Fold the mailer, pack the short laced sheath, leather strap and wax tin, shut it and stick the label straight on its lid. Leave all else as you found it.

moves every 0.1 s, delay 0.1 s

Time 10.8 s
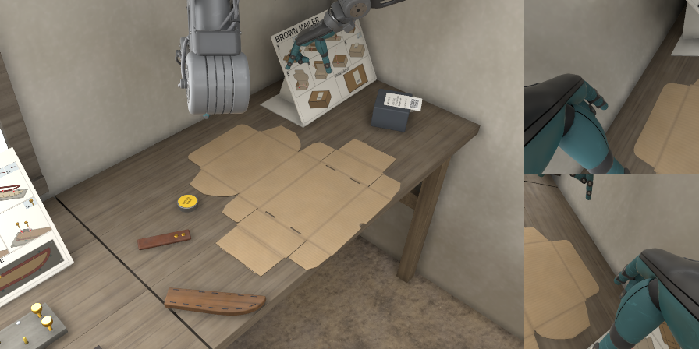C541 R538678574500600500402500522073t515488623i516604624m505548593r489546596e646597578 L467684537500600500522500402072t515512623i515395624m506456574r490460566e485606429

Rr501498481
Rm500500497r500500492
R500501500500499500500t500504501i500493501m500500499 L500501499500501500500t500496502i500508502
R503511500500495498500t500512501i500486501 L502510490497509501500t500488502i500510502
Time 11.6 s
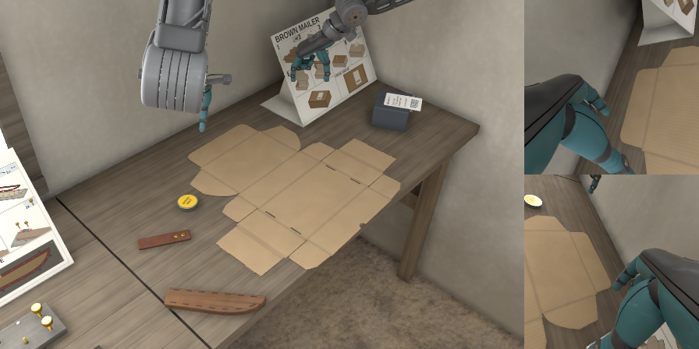C541 R540688574506600502400506505053t515500624i515592625m506544574r490540566e643598581 L468692527497600491495491401051t515497627i515406625m506456574r490460566e469604427

R507529501500486495500t500503500i500499500m499500500 L503525472491524501500t500490500i501519500m500500498r500500498
R507529502501486495500m500500501 L504525471491523501500t500501499i500501500m500501500r501500500
R507530500501485495500m500500501 L504526470492522501500t500499498r500500501
R508534500501483494500 L505530466494515500500t500494500i500509499m500500499r500500499
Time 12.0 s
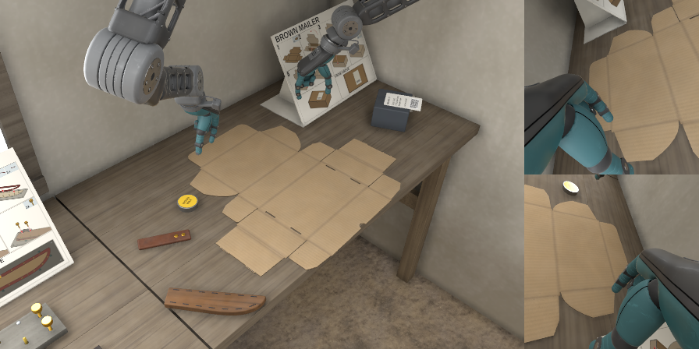C541 R543701575513599505402513484048t515504624i515590625m506544575r490540566e637601586 L470703514489597480461477411044t515495626i515415626m506457573r490460566e449600430

R508538501501482493500 L504533462497507500500t500502499i500497499m500500501r499500500
R510539500501481493500 L505535459t500502499m500500501
R510537500501481493500 L505533461r500500501
R506524501500488495500 L503521475i500497500
